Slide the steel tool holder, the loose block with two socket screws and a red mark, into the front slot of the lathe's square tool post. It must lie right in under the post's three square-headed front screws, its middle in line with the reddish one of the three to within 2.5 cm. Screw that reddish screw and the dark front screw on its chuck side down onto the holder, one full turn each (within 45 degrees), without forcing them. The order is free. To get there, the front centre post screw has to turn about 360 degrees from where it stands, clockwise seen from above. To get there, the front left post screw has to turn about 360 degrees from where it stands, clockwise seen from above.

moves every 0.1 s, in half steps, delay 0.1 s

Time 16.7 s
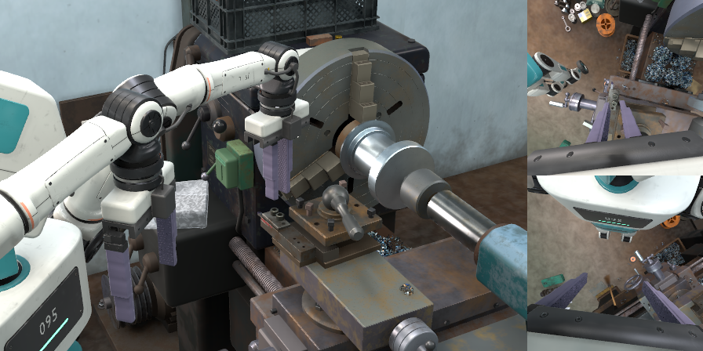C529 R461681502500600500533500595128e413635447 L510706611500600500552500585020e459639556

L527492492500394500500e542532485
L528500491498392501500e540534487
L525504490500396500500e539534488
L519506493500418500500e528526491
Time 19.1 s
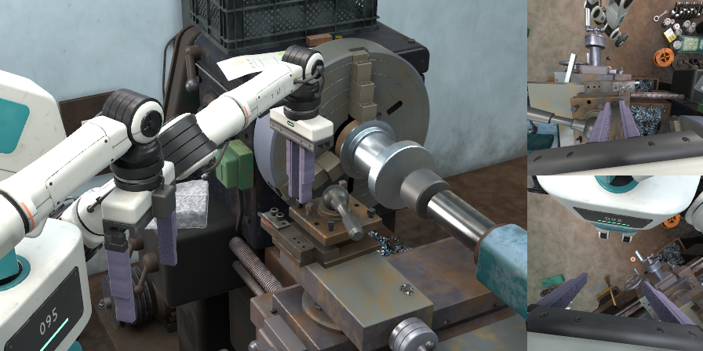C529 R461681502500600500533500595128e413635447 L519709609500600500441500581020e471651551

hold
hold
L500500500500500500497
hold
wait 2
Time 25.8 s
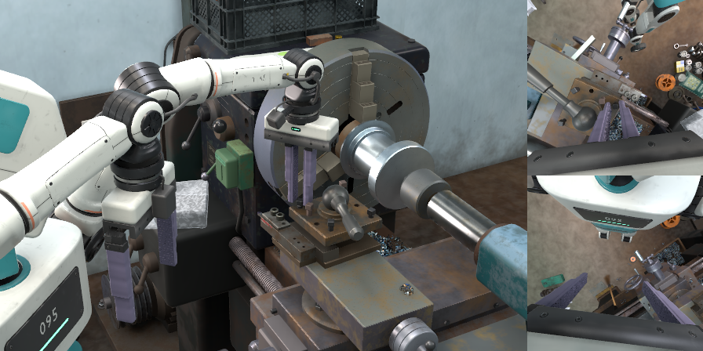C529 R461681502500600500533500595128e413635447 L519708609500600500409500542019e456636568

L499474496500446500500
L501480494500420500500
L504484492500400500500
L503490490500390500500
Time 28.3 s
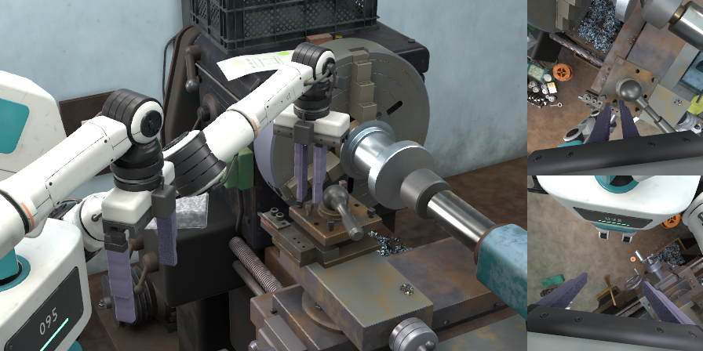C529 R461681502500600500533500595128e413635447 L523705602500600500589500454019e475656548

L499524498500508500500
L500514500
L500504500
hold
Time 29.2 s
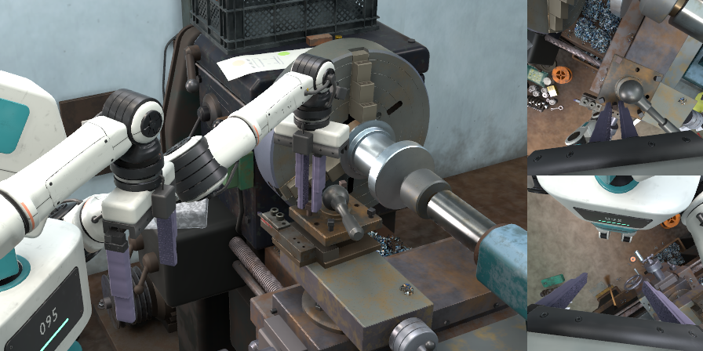C529 R461681502500600500533500595128e413635447 L523709601500600500587500451013e475657546

L500500500500500500497
hold
hold
L502500499500508500500
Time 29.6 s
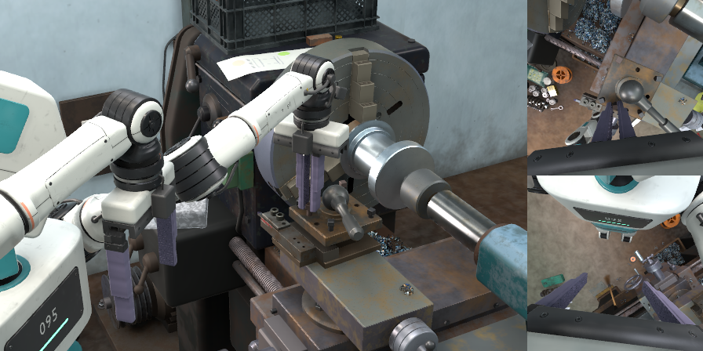C529 R461681502500600500533500595128e413635447 L523709601500600500587500451012e475657546

L502500499500544500500
L502500499500582500500
L502500499499600498500
L502498499499604498500e480472513
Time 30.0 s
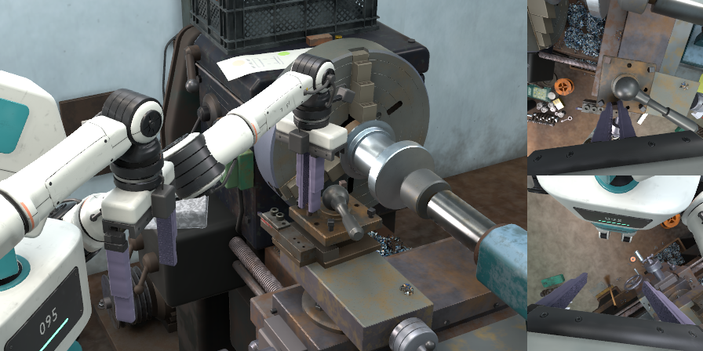C529 R461681502500600500533500595128e413635447 L523709602500600500560500420012e473654547

L502498499500604500500
L502498499500604500500
L502498499500604500500
L502498499499604498500
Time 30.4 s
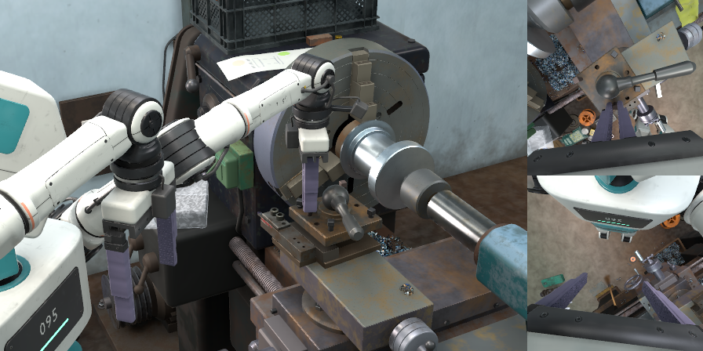C529 R461681502500600500533500595128e413635447 L523709602500600500486500401012e469649550

L502498499499604498500e477472523
L500498500500604500500
L500498500500602500500
L500498500500602500500
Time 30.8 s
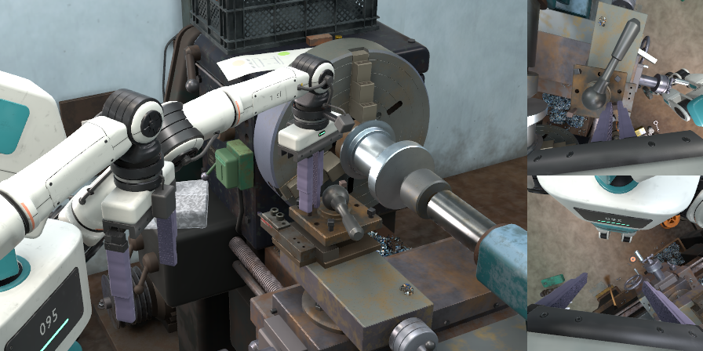C529 R461681502500600500533500595128e413635447 L523709602500600500419500441012e464644555

L500498500500604500500
L500498500498604501500
L500498500498602501500e478476537
L500498500499594498507
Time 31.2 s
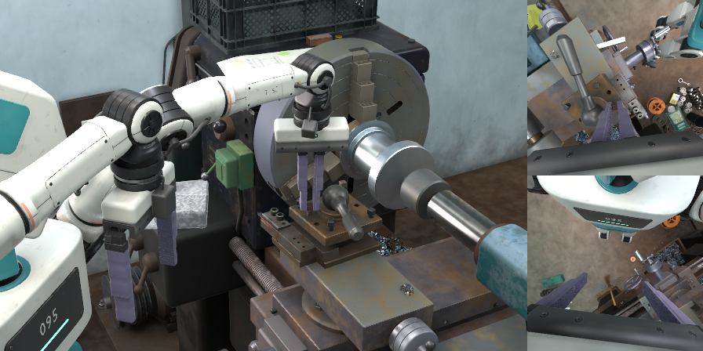C529 R461681502500600500533500595128e413635447 L523709602499600500401499515012e460639561

L502498499499558498500
L502498499500520500500
hold
L498500501500492500500
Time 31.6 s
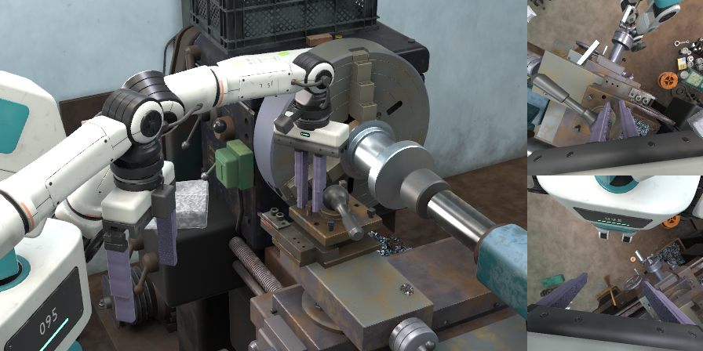C529 R461681502500600500533500595128e413635447 L523709601500600500413500549019e458638563

L498500501500456500500
L499502498500418500500
L500502497500400500500
L500500500500396500500
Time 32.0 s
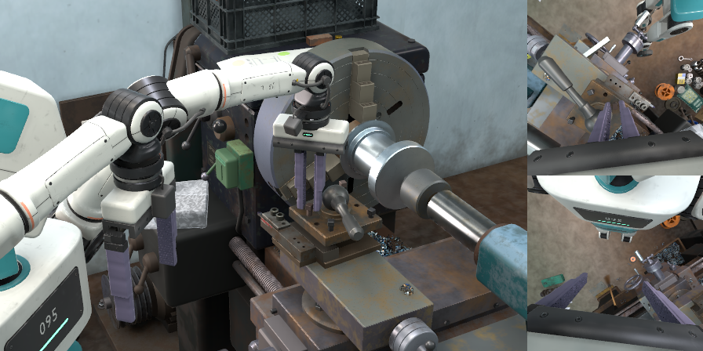C529 R461681502500600500533500595128e413635447 L523709601500600500400500509019e461641558

L500500500500398500500
L500500500500398500500
L500500500500398500500
L500500500500398500500e516520485
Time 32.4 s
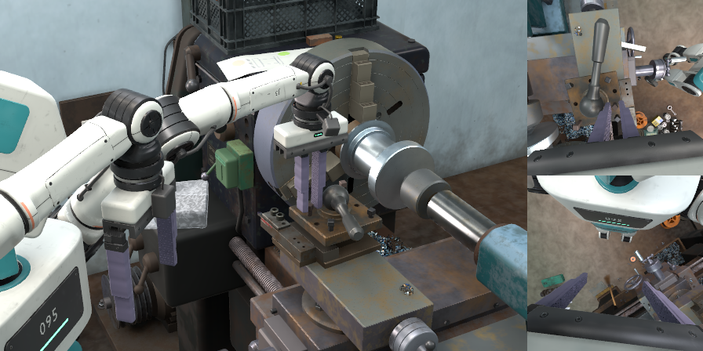C529 R461681502500600500533500595128e413635447 L523709601500600500423500436019e466646553

L500500500500396500500
L500500500500396500500
L501500502500398500500
L500500500500398500500
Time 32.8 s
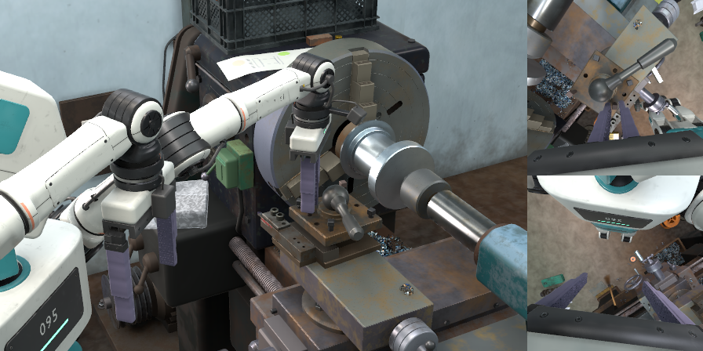C529 R461681502500600500533500595128e413635447 L523709601500600500491500400019e470651549

L500502500500398500500
L500502500500398500500e514518489
L500500500500398500500
L498500501500404500500
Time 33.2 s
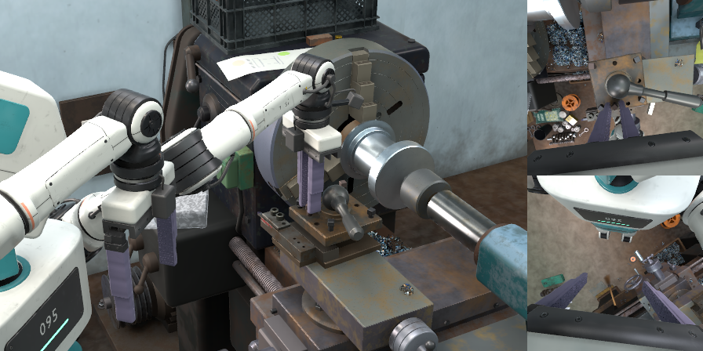C529 R461681502500600500533500595128e413635447 L523709601500600500564500423019e474656547

L500500500500440500500
L500500500
L500500500500498500500
L500500500500500500497
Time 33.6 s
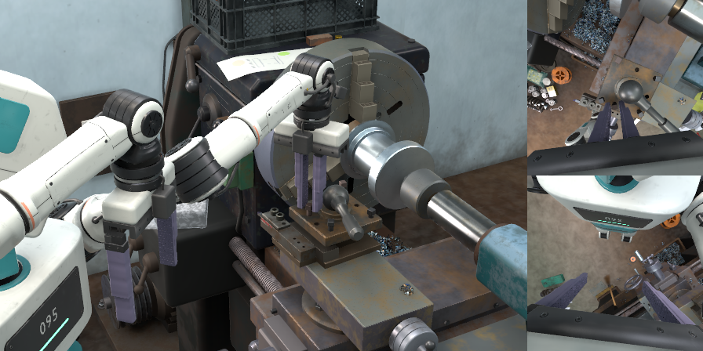C529 R461681502500600500533500595128e413635447 L523709601500600500587500451019e475658546

hold
hold
hold
L500500500500500500497
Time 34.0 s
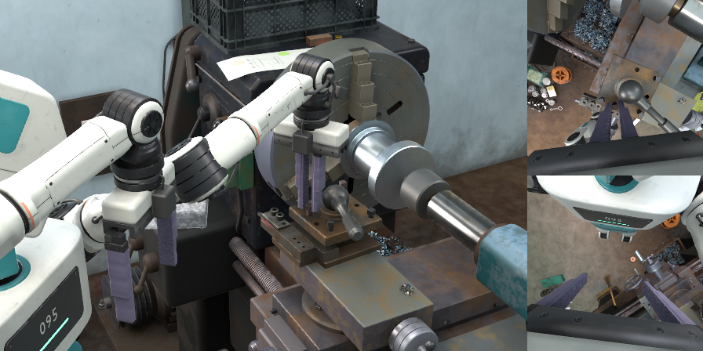C529 R461681502500600500533500595128e413635447 L523709601500600500587500451016e475658546

hold
L500500500500500500497
hold
L502500499500508500500
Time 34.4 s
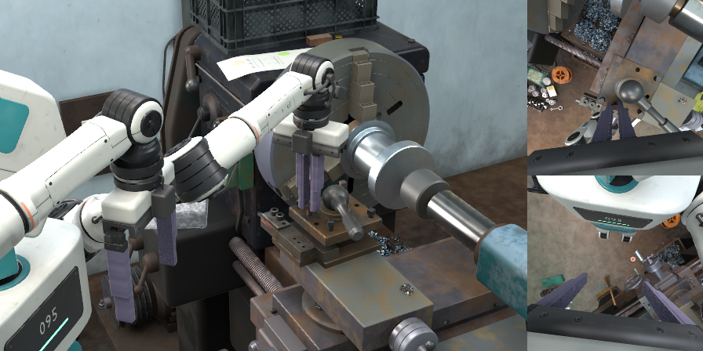C529 R461681502500600500533500595128e413635447 L523709601500600500587500451012e475658546

L502500499500546500500
L502500499500586500500
L502500499500604500500e480474510
L502500499500608500500
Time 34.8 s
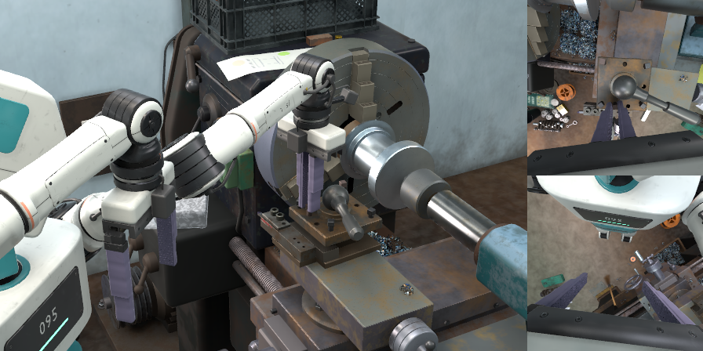C529 R461681502500600500533500595128e413635447 L523709602500600500550501413012e473654547

L502500499499608498500
L502500499499606498500
L502500499500606500500
L502500499498608501500e479472522
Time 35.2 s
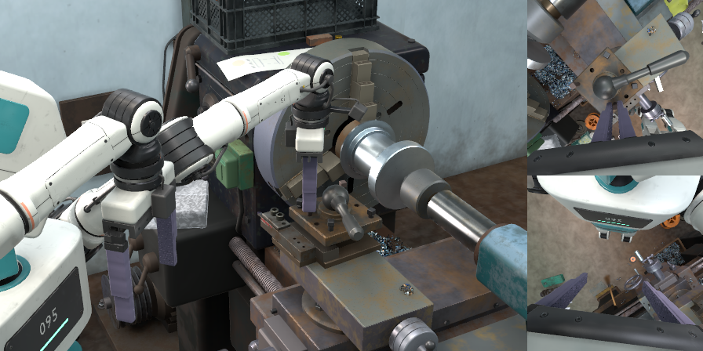C529 R461681502500600500533500595128e413635447 L523709602500600501471501404012e469649550

L502500499498608501500
L502500499499606498500
L502500499499606498500
L500500500500602500500
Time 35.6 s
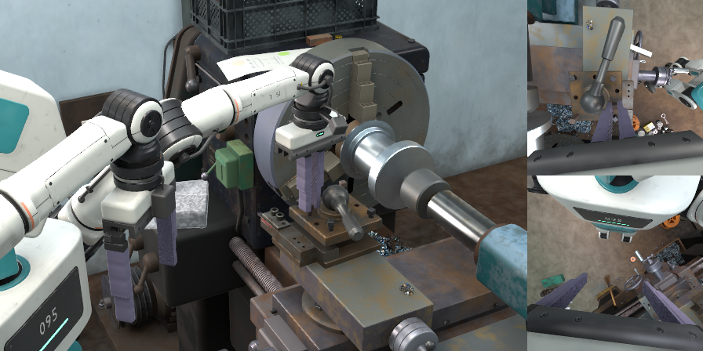C529 R461681502500600500533500595128e413635447 L523709602500600500410500455012e464644555

L500498500500578500500
L500498500500548500500
L500498500500530500500
L500498500500520500500e493492513
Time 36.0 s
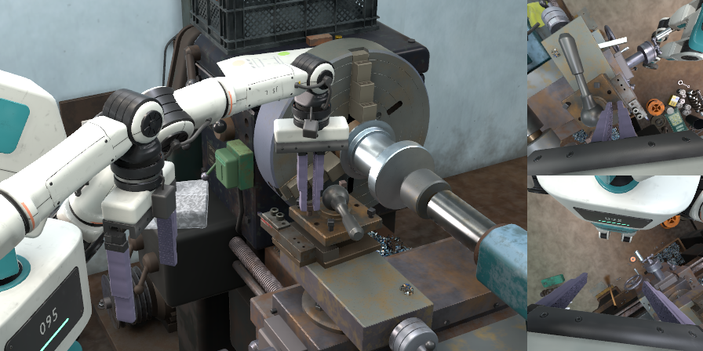C529 R461681502500600500533500595128e413635447 L523709601500600500400500498013e462641557

L500498500498510501500
hold
L500498500500502500500
hold
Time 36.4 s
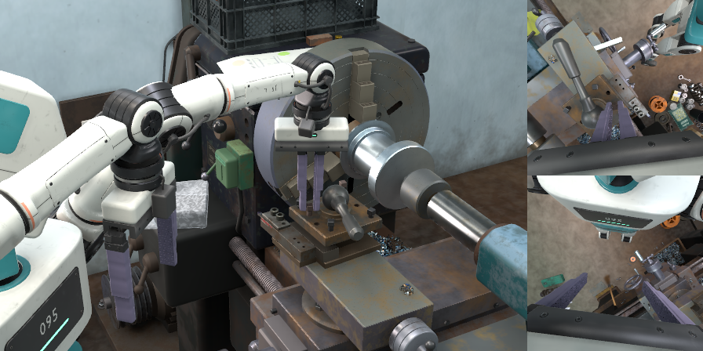C529 R461681502500600500533500595128e413635447 L523709601500600500400500502013e461641559

hold
L500498500500500500510
L500498500500500500506
hold
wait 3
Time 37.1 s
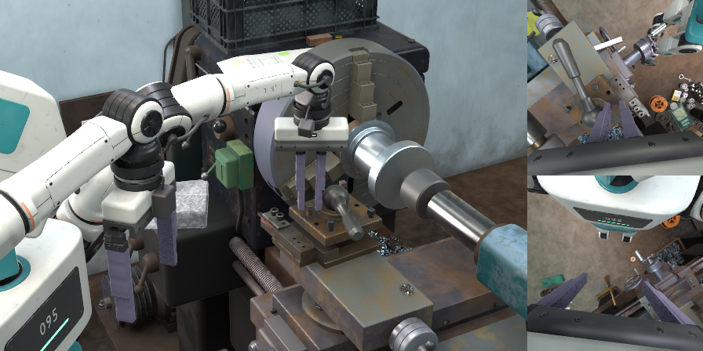C529 R461681502500600500533500595128e413635447 L523708601500600500400500502019e461640559

L500500500
L500490500
L499478498
L492466496
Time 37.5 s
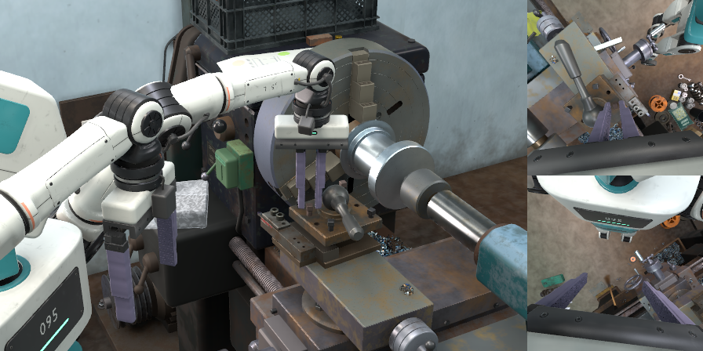C529 R461681502500600500533500595128e413635447 L523706601500600500400500502019e461640559

L481458492500500500540
L462460484500500500540
L443468476500500500540
L432472471500500500540
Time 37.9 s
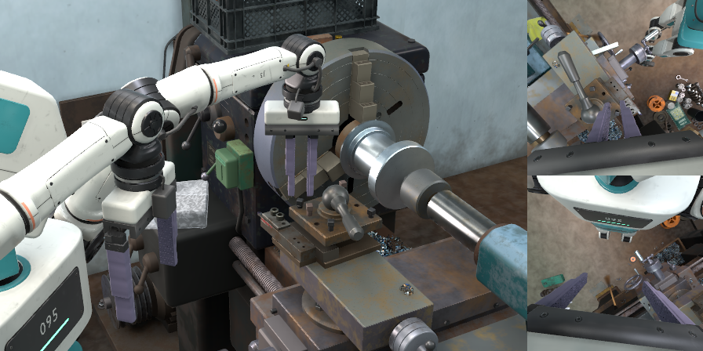C529 R461681502500600500533500595128e413635447 L515698598500600500400500502044e454637555

L431472473500500500526
L448480479
L470488488
L486494495
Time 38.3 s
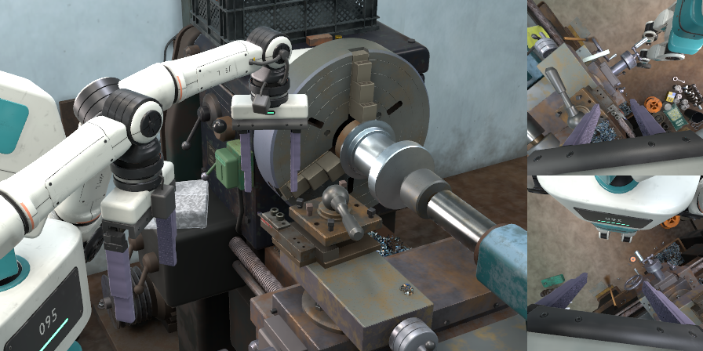C529 R461681501500600500533500595128e413635447 L504693593501600500400501502070e444634549

hold
L500500500
hold
hold
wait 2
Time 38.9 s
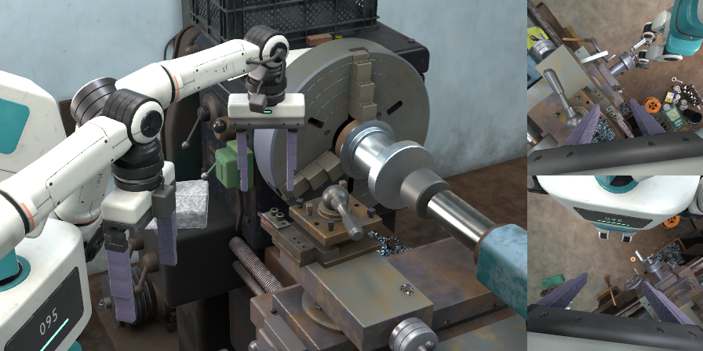C529 R461681502500600500533500595128e413635447 L504693593500600500400500502070e443634549

L502502499
hold
hold
hold
hold
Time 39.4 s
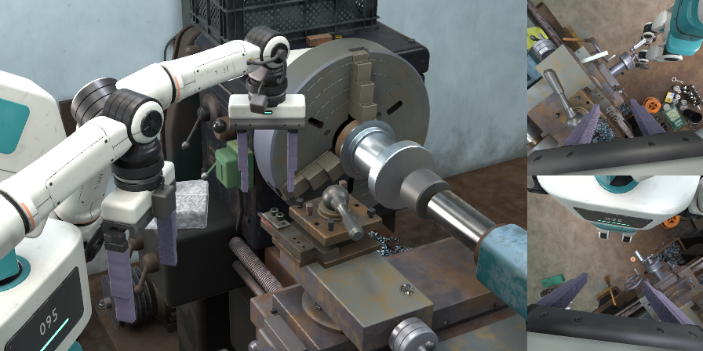C529 R461681502500600500533500595128e413635447 L504693593500600500400500502070e444634549

hold
hold
hold
hold
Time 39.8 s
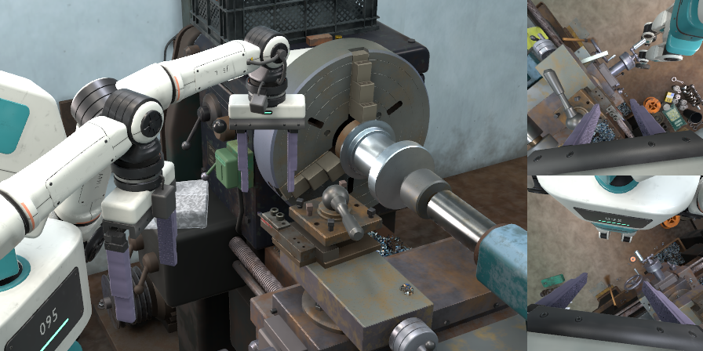C529 R461681502500600500533500595128e413635447 L504693593500600500400500502070e444634549

hold
hold
hold
hold
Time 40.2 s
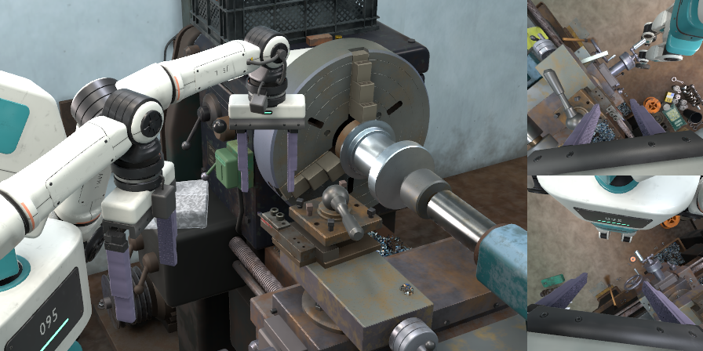C529 R461681502500600500533500595128e413635447 L504693593500600500400500502070e444634549

done
